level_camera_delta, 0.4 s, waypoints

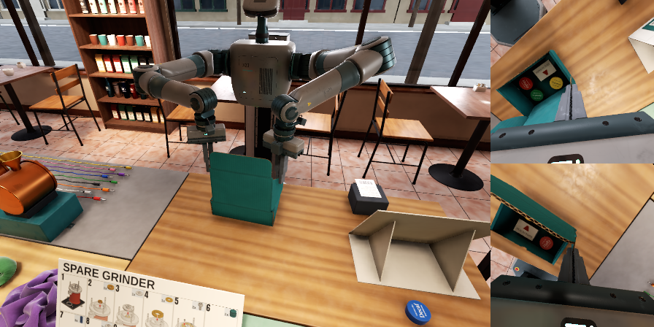R -138 552 798, -1 100 -1, -99 -1 -16, 2. L 117 553 727, 0 100 -1, 76 -1 -65, 2. Base. Camera 756, 0 56 83, 100 1 0

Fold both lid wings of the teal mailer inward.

R528502498500565500532 L476502512501435500532 B500500500
